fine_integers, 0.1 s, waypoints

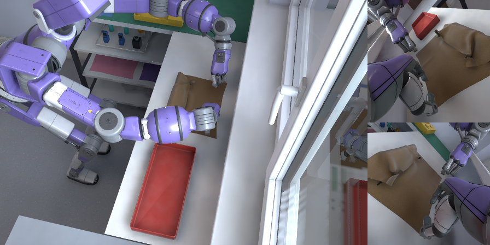R 680 -92 795, 16 4 -99, -6 100 3, 19, tips 16 23 107, 17 71 107, 7 43 74, -10 41 66. L 677 115 796, 16 -3 -99, 1 100 -3, 18, tips 17 -24 107, 17 -71 107, 6 -43 74, -10 -40 66. Camera 757 -858 1970, -12 53 -84, 97 23 1
68037,-9245,79545,-808,29832,530,1891,1649,2308,10688,1683,7059,10732,652,4339,7432,-996,4061,6634,67672,11513,79623,72,29817,-463,1821,1687,-2379,10659,1685,-7068,10714,614,-4332,7448,-993,-4033,6580

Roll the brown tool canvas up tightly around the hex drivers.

69911,-9639,79340,-806,29465,446,1907,1643,2290,10689,1656,7062,10723,651,4312,7416,-995,4069,6635,69448,11682,79154,107,29477,-355,1789,1650,-2335,10732,1662,-7072,10707,616,-4343,7397,-1018,-4034,6540
